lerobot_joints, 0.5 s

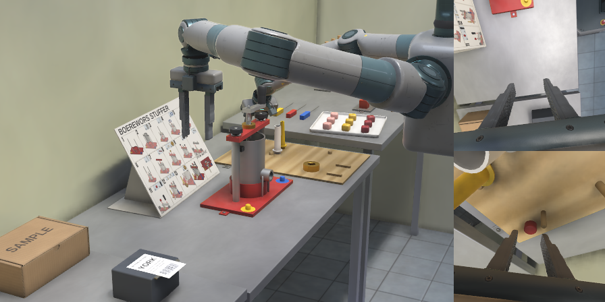R joints 85 38 -114 60 -113 56 -97, 817 -488 40, 35 -35 -87, 71 71 0, 46. L joints 121 54 -115 99 -73 87 -51, 598 370 314, 0 0 -100, -100 3 0, 57. Torso joints 704. Camera -260 1982 884, 41 -85 -32, -90 -43 0
{"right_j1.pos": 85.1, "right_j2.pos": 37.7, "right_j3.pos": -114.4, "right_j4.pos": 60.4, "right_j5.pos": -112.6, "right_j6.pos": 55.9, "right_j7.pos": -96.8, "right_grip.pos": 36, "left_j1.pos": 120.5, "left_j2.pos": 53.6, "left_j3.pos": -115.3, "left_j4.pos": 98.8, "left_j5.pos": -72.8, "left_j6.pos": 87.1, "left_j7.pos": -50.7, "left_grip.pos": 44, "t1.pos": 704.0}

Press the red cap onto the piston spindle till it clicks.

{"right_j1.pos": 83.2, "right_j2.pos": 36.8, "right_j3.pos": -114.4, "right_j4.pos": 58.5, "right_j5.pos": -113.1, "right_j6.pos": 54.3, "right_j7.pos": -96.5, "right_grip.pos": 36, "left_j1.pos": 120.5, "left_j2.pos": 53.6, "left_j3.pos": -115.3, "left_j4.pos": 98.9, "left_j5.pos": -72.8, "left_j6.pos": 87.1, "left_j7.pos": -50.7, "left_grip.pos": 44, "t1.pos": 704.0}
